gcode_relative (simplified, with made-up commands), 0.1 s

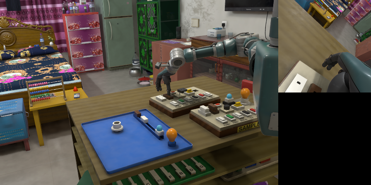R 505 -531 71, 0 0 -100, 74 -67 0, 71, tips 15 3 124, 24 89 126, 6 89 125, -10 40 65, -21 39 58. Base. Camera 190 749 528, 32 -89 -33, -95 -32 -6

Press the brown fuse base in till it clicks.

G91 G1 X-0.7 Y0.4 Z-6.4 A0.0 B0.0 C0.0 S70.0
M100 (thumb) -0.4 1.5 -0.1
